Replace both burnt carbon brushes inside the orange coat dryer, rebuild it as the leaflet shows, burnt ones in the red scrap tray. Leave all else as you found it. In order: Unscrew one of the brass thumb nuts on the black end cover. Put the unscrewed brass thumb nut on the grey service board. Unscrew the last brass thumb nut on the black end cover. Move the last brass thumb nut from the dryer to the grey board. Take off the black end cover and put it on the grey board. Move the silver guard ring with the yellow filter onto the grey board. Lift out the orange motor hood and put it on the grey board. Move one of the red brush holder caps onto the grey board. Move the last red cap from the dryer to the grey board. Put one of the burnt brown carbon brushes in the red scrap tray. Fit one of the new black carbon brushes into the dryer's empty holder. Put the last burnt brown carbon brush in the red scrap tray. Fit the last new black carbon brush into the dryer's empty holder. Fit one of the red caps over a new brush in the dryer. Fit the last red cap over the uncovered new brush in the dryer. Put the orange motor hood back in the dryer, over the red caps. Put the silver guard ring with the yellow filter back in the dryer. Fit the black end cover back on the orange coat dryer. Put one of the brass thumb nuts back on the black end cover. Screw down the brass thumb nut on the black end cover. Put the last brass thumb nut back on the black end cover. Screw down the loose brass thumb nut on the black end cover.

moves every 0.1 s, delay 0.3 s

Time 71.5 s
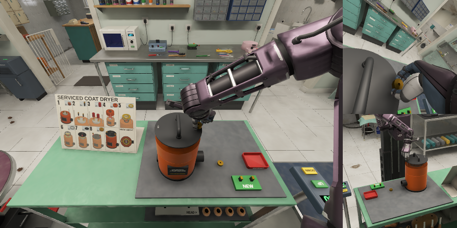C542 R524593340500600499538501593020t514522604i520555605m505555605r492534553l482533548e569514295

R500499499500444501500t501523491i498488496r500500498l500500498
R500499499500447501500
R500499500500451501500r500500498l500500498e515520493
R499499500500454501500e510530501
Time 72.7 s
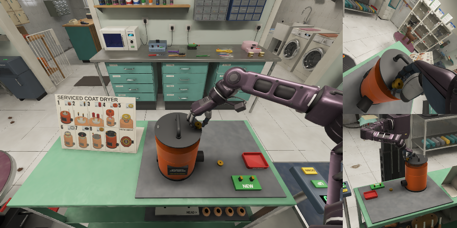C542 R525593340501600501404501471022t514522604i519558605m504556605r492534548l482534543e588548297

R499498496500557500500t499495500r500501504l500500504e523482474
R497499498500554500500t499498500i501501500l500500504e514481481
R497499500500550501500r500500503l500500502
R497499499500548501500l500500501e500480493
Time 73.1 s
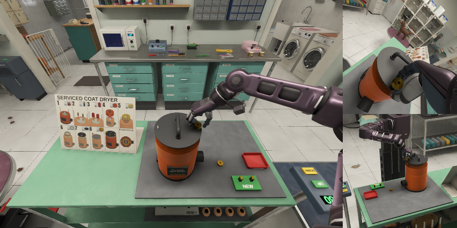C541 R525593340501600500404501526034t513516604i519563605m505561605r492534551l482533545e593544291

R499499499500549500500m500501500r499500502l500500501
R499499499501550500500
R498499500501554500500r500500502l500500501e480487516
R498499500501558500500r500500501l500500501e468482523
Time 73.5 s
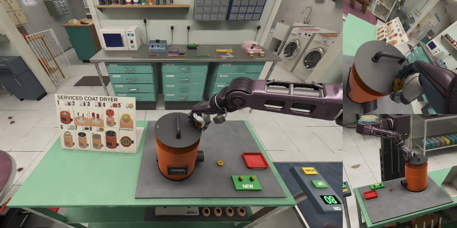C542 R524593340501600499440502580034t513516604i520562605m505562605r492534554l482533548e594536287

R498500501500561500500l500500501e452467525
R498500500500561499500t500502500i500498500m500498500e438455522
R499499500500563499500t500504500i500495500m500495500e425449516
R499499499500563498500t500504500e420453509
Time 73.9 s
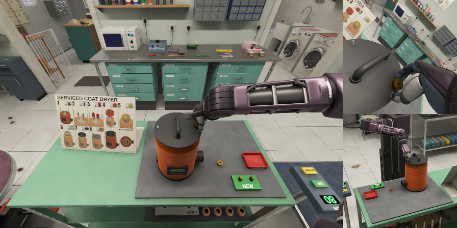C541 R524593340499600499511501599034t513516604i520562605m505563605r492534555l482533549e583529295

R500499499500563498500t500504500i500495500m500495500e420463503
R500498499500562499500t500503500i500496500m500495500e429479502
R498498500500547499500t500500501i500499500m501500500
R498499499500523500500t501510498i499496499m500497499r500500499
